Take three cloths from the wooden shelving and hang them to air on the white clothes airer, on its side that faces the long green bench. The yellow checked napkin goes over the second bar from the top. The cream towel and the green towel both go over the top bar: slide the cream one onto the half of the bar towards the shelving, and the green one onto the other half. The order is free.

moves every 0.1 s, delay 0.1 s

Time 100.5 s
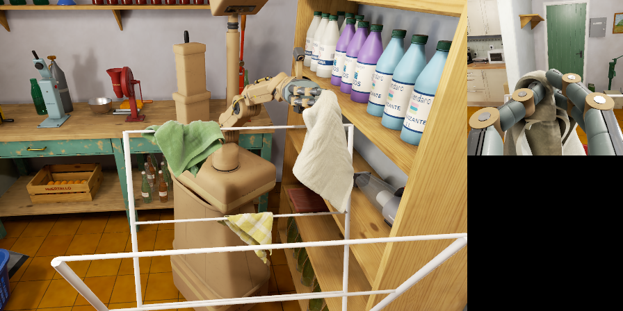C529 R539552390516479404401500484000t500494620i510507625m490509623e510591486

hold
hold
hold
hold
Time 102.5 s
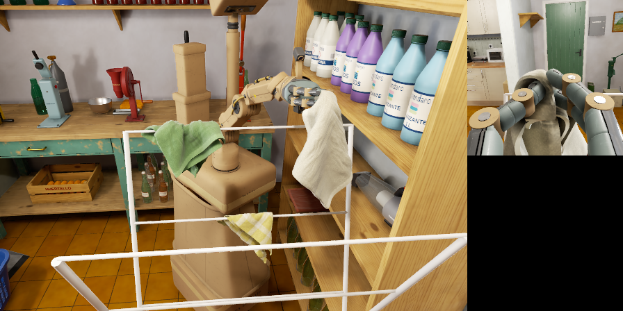C529 R539553391514483402401500486000t500494620i510507625m490510623e510588489

R498511518514504501500
R497513521516504502500
R497515522517503502500
R498516523518502502500
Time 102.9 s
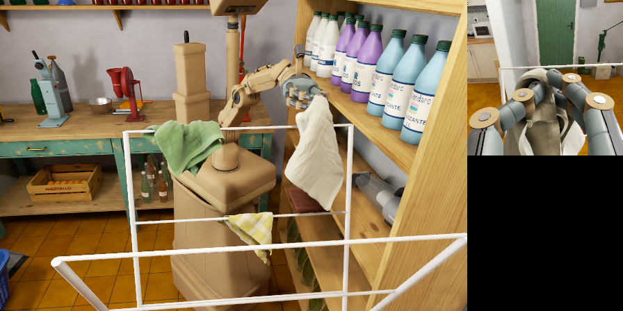C529 R538557399509501400400500491000t500494620i510507625m490510623e510584494

R498516523518501501500
R498514524516500501500
R498512525515499501500
R498510526514499501500
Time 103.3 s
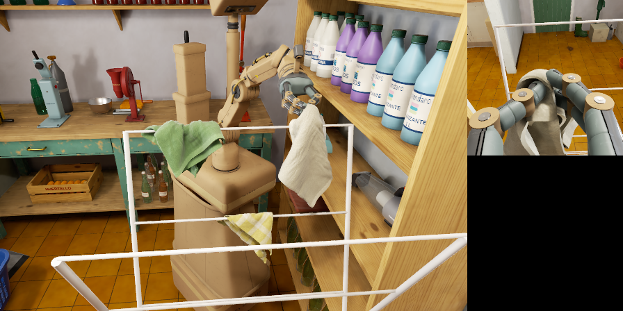C529 R538564409507526404400500492000t500494620i510506625m490510623e509581499

R498507527512499501500
R497505528510499501500
R497505528509499501500
R497505526509499501500
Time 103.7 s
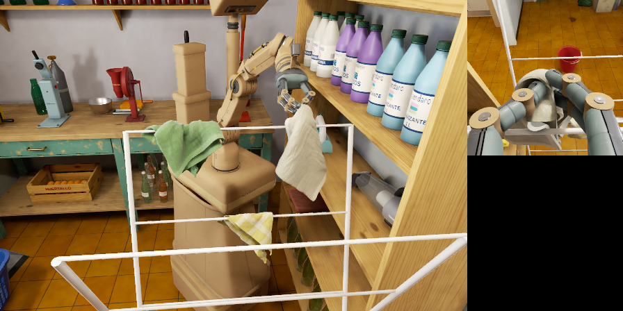C529 R537568422508543410400500490000t500494620i510506625m490510623e507578504

R497506524508499500500
R497509522506500500500
R497512520505500500500
R498513518505499501500
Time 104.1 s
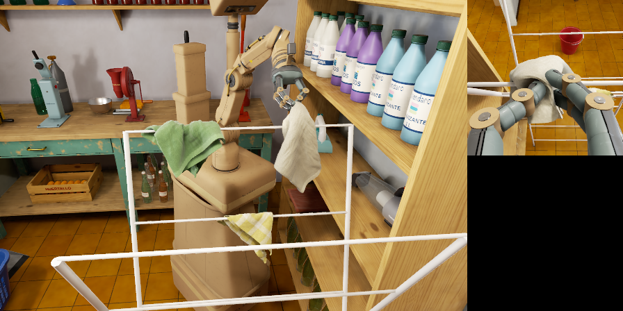C529 R536571435509553416401500489000t500494620i510506625m490510623e502575513

R498514518505499501500
R498516517504500500500
R497517514503500500500
R498519510
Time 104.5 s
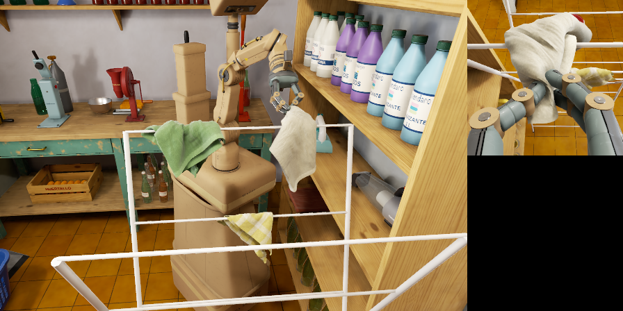C529 R535577442509557418401500488000t500494620i510506625m490510623e498573519

R499520506502500500500
R499520503502500500500
R499520500
R500520498
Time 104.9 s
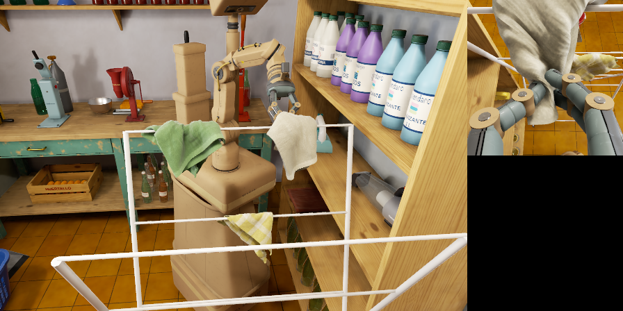C529 R535585445509559419401499488000t500494620i510506625m490510623e493573523

R500519497501501500500
R500516495
R500514493
R500513492
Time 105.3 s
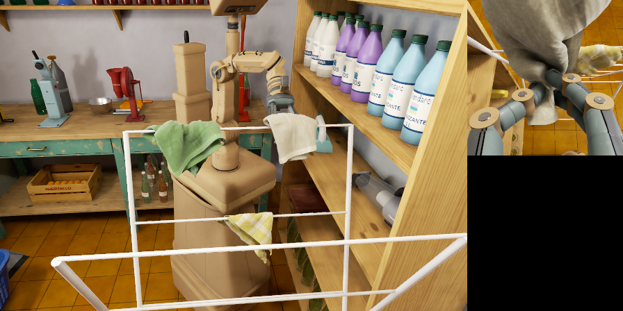C529 R535593445509559420401499489000t500494620i510506625m490510623e492573524

R500511492
R500510492
R500510492
R500508493
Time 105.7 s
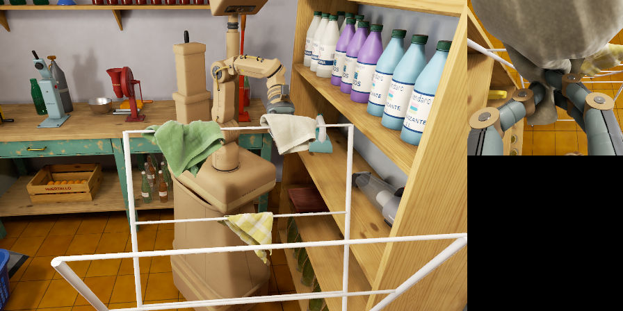C529 R535598442509559420401499489000t500494620i510506625m490510623e493573523

R500506495500501499500
R500504497
hold
hold
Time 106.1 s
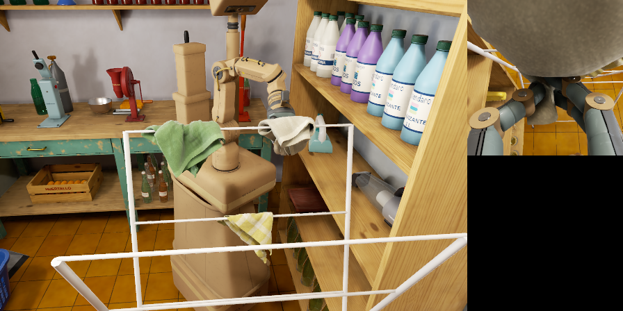C529 R535601440508559420401500490000t500494620i510506625m490510623e493573523

hold
R499489499
R499478500500500501500
R499472501499499501500
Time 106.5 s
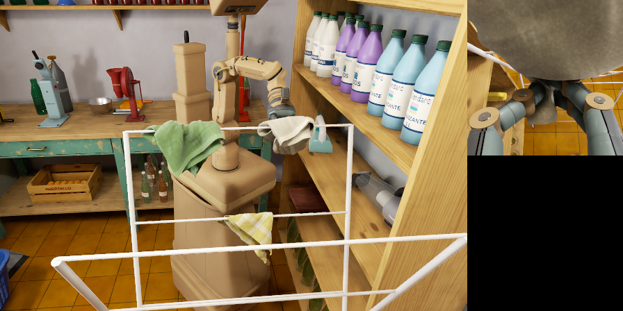C529 R535597440508559420401500490000t500494620i510506625m490510623e493573523

R500469501
R500467499498499499500
R500467497496498499500
R500466493494498499500
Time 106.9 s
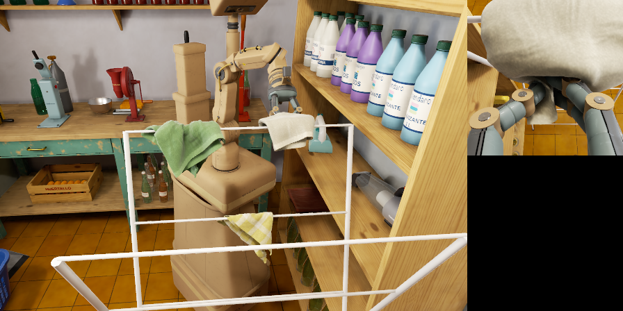C529 R535584441510557418401500488000t500494620i510506625m490510623e495573521

R501466489493499498500
R501468485492499498500
R501471481490499499500
R502475476488500499500
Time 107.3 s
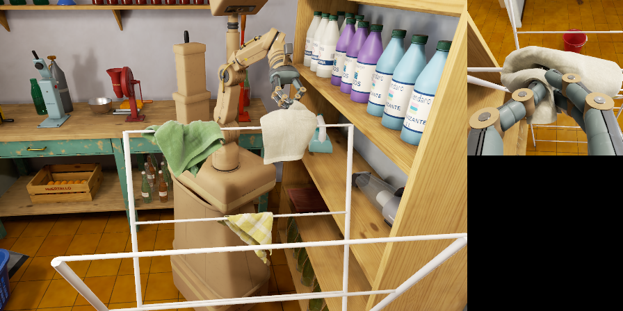C529 R536569436513548413401500486000t500494620i510506625m490510623e499574517

R503478470487501498500
R504482465486501498500
R504485461485501498500
R504487459484501497500
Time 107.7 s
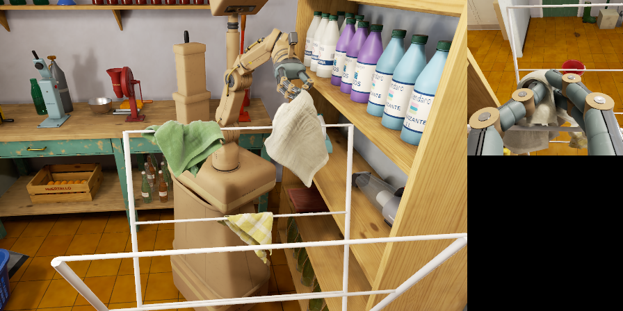C529 R537560423512530405401499487000t500494620i510506625m490510623e504576510

R504489458483501497500
R503490459483500497500
R502491460483499497500
R500493463484498498500
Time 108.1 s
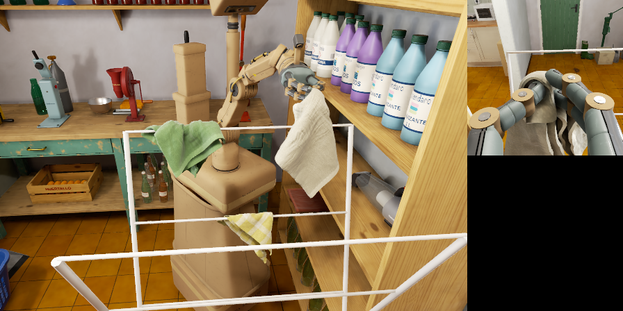C529 R539555405512506401401500488000t500494620i510506625m490510623e508581500

R500495467485498498500
R499497472487497498500
R499499478489497499500
R499499488493498500500
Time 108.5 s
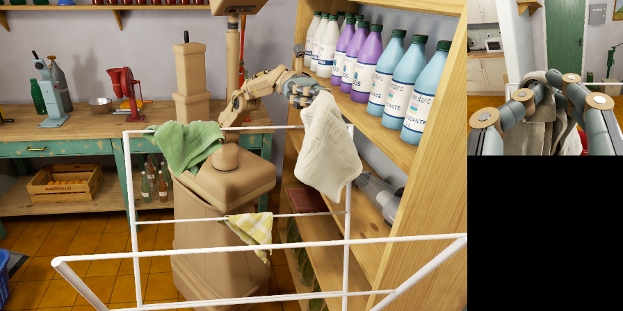C529 R539553392516486402401500484000t500494620i510506625m490510623e510588489

hold
R499500499
R499500499
hold
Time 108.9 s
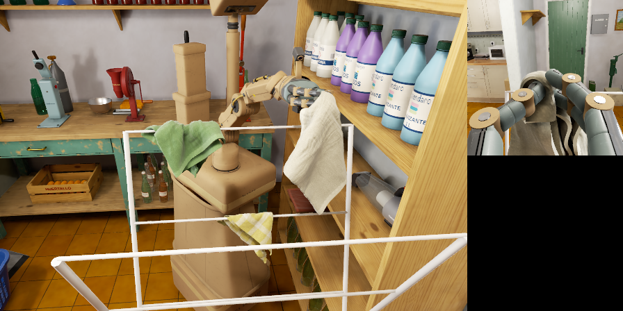C529 R539552390517481403402499483000t500494620i510506625m490510623e510590487

hold
hold
hold
hold
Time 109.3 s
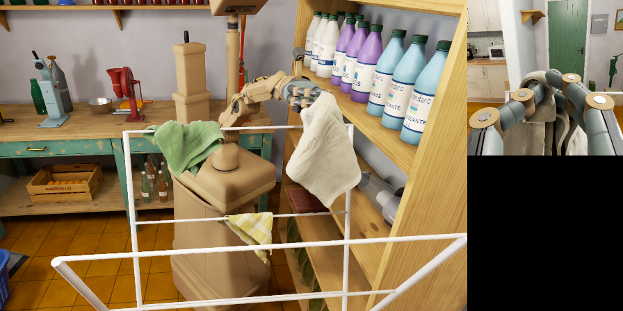C529 R539552390517482403402499483000t500494620i510506625m490510623e510590487

hold
R499499500
hold
R499500499
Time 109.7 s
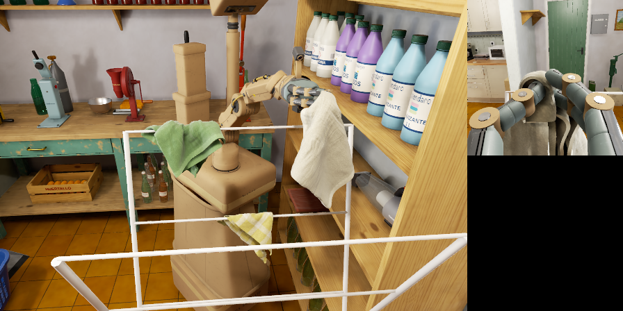C529 R539552391517482403402499483000t500494620i510506625m490509623e510590487

hold
hold
hold
R499503505504502500500
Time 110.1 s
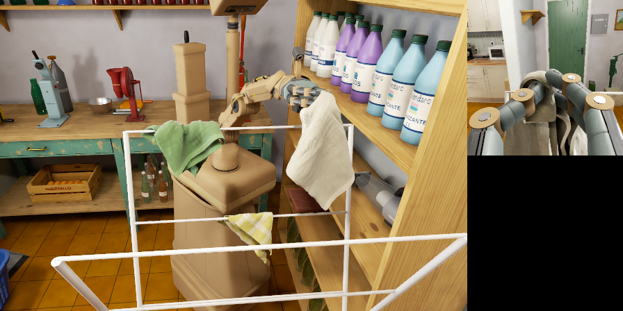C529 R539552390517482403402499483000t500494620i510506625m490510623e510590487

R498507511509504500500
R498509516512504501500
R498512519514504502500
R498514521516504502500
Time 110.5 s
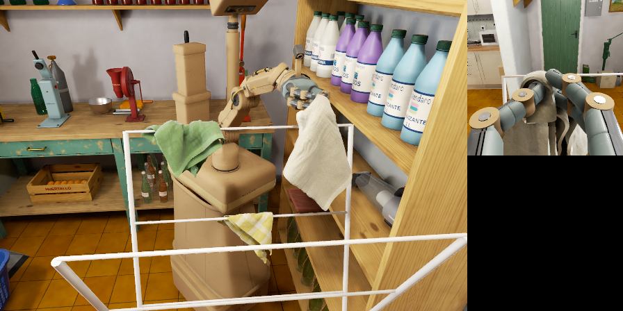C529 R538556396512495401401500488000t500494620i510506625m490510623e509586491

R498515522517503502500
R498516523518502502500
R498515524517501501500
R498514524516500501500
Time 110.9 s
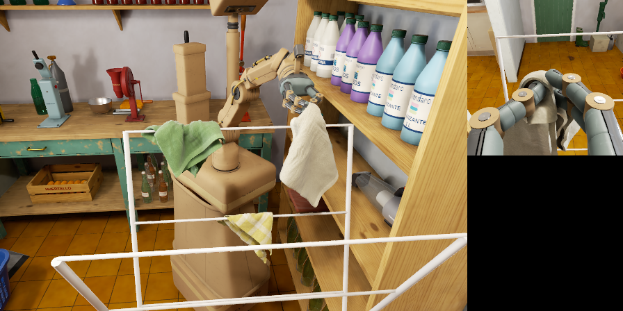C529 R538563406508521402400500492000t500494620i510506625m490510623e509582497

R498511525515499501500
R498508526513499501500
R498506527511499501500
R497505527510500501500
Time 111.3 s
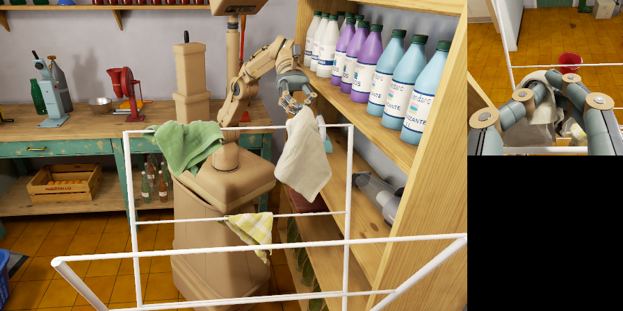C529 R537567418509540409400500490000t500494620i510506625m490510623e509580501

R497504526509500501500
R497506523508500500500
R497508521507500500500
R498509519506499500500
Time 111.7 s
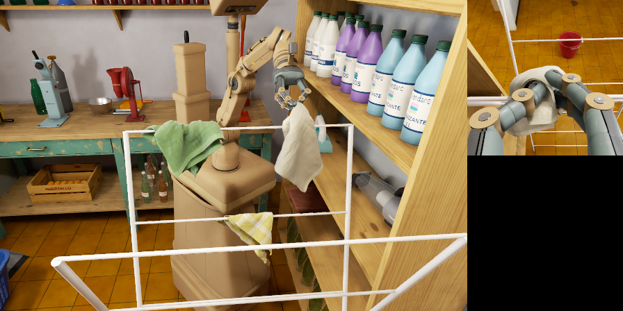C529 R536569429509551414401500490000t500494620i510506625m490510623e507577507

R498511516505499501500
R497513515504500501500
R498513514503500500500
R498513513503500500500
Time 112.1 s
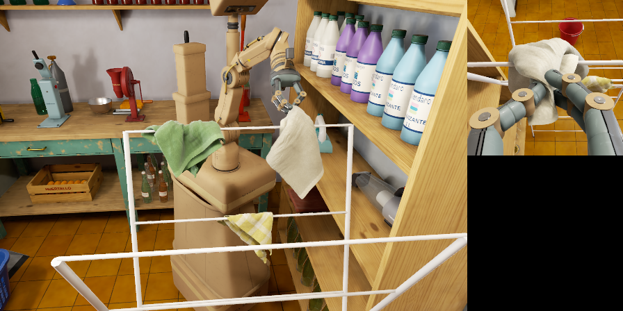C529 R536574437509556417401500489000t500494620i510506625m490510623e502575514

R498514511
R499515507502500500500
R499516505502500500500
R499517502502500500500
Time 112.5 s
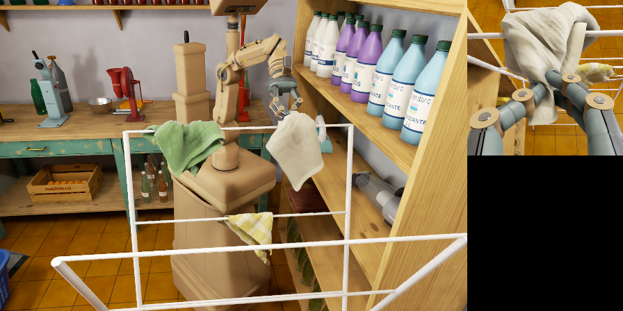C529 R535580442509558419401500489000t500494620i510506625m490510623e497573519

R499518500
R499517498
R500516497501501500500
R500514496
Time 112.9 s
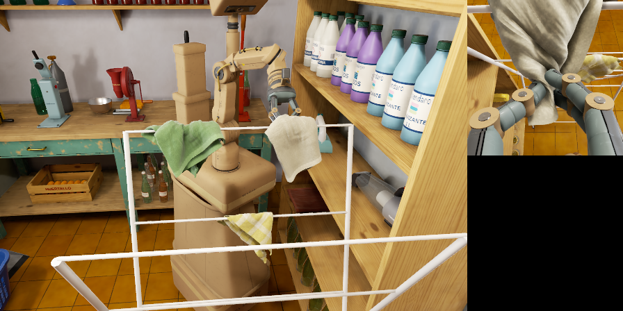C529 R535588442509558419401500489000t500494620i510506625m490510623e494573522

R500513494
R500512493
R500511494
R500510494
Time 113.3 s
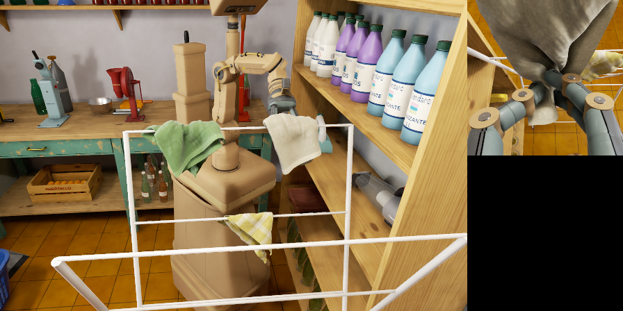C529 R535594440508559420401500490000t500494620i510506625m490510623e494573522

R500508495500501499500
hold
R500501498500500500500
hold
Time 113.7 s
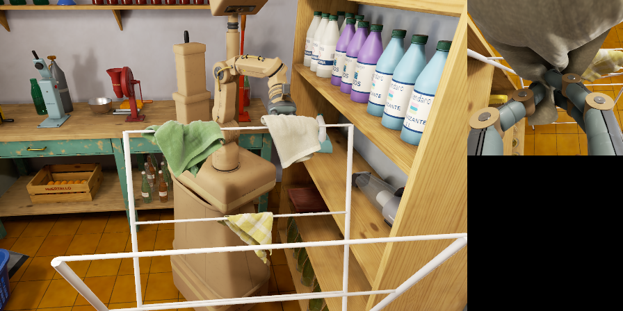C529 R535596439508558419400500490000t500494620i510506625m490510623e494573522

hold
hold
hold
hold
